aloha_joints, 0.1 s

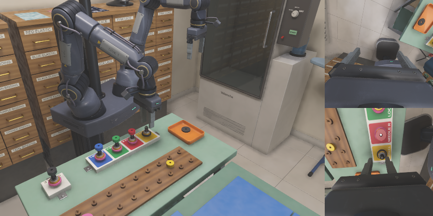R joints -24 23 -17 99 -15 62 -59, 449 -185 91, 0 0 -100, -96 27 0, 37. L joints -24 14 -11 78 -17 93 13, 442 214 260, 0 0 -100, 0 -100 0, 110. Torso joints 460. Base. Camera 928 -832 624, -46 73 -50, 84 54 1
[-0.413, 0.251, -0.194, 1.359, -0.294, 1.615, 0.223, 1.00, -0.414, 0.405, -0.297, 1.735, -0.264, 1.081, -1.034, 0.34, 0.460, 0.000, 0.000, 0.000]

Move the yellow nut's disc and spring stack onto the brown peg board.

[-0.413, 0.251, -0.194, 1.359, -0.295, 1.615, 0.223, 1.00, -0.428, 0.394, -0.293, 1.779, -0.269, 1.059, -1.008, 0.34, 0.460, 0.000, 0.000, 0.000]
